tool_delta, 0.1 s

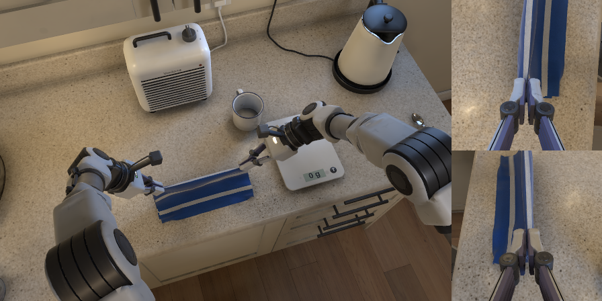R 47 900 416, -75 63 -22, -28 0 96, 2. L -175 900 351, 45 88 15, 32 -1 -95, 2. Camera 992, 0 89 45, 100 0 0

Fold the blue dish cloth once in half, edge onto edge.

R481524516497496502501 L490476523501500499499
